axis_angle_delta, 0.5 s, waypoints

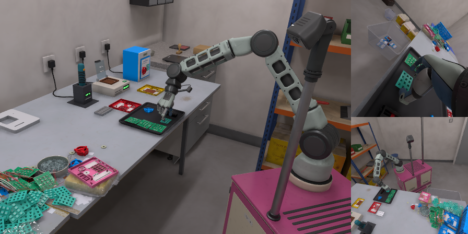R 653 478 26, 1 0 -100, -71 71 -1, 34, tips 13 7 97, 13 71 97, 5 36 62, -9 34 56, -18 33 50. Camera -606 928 688, 84 -33 -44, -33 -94 7

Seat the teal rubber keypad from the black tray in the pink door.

position: 0.2 0.2 -1.2; rotation: 0.43 -0.41 -0.80 0.1; gripper: 2.6; thumb: 0.0 0.9 -0.1; index: 0.0 -0.7 -0.2; middle: 0.0 0.0 -0.1; ring: 0.0 0.0 -0.2; little: 0.0 0.0 -0.1
